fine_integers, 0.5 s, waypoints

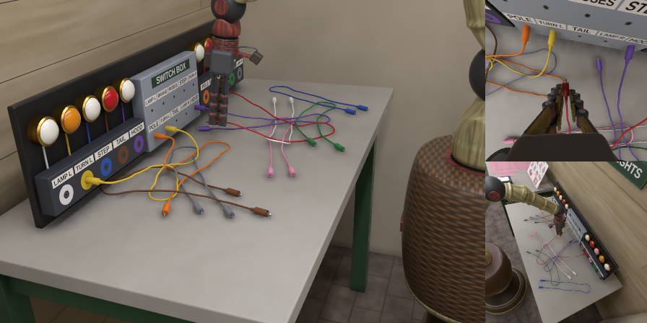R 669 3 877, 14 3 -99, 22 -98 0, 12. Base. Camera 127 1161 1331, 35 -84 -42, -93 -37 -4
66929,264,87702,-31012,-3458,-2282,1242,0,0,0

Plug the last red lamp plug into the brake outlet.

73788,5059,94454,-31377,-225,-2329,664,4,-2,1
